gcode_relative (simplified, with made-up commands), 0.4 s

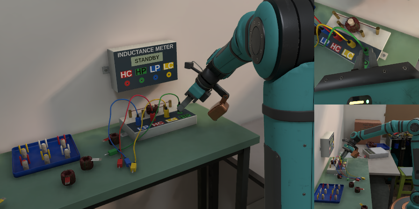R 694 -332 63, 58 30 -76, 46 -89 0, 13. Camera -65 363 488, 74 -56 -37, -63 -78 -6

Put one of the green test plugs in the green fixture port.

G91 G1 X0.6 Y1.0 Z-15.9 A-0.8 B1.1 C-0.1 S0.3
